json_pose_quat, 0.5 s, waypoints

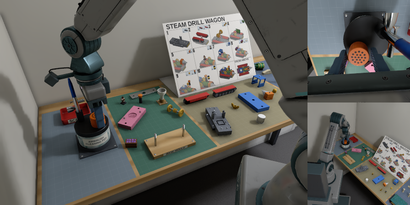R 567 -97 900, 0 0 -100, 75 -66 0, 49. Base. Camera 233 294 1267, 32 -77 -55, -93 -36 -3
{"arm": {"position": [0.567, -0.097, 0.900], "rotation": [0.002, 0.910, 0.414, 0.002], "gripper": 0.049}, "base": [0.000, 0.000, 0.000]}

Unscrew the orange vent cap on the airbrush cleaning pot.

{"arm": {"position": [0.568, -0.096, 0.900], "rotation": [-0.002, 0.995, -0.104, 0.004]}}
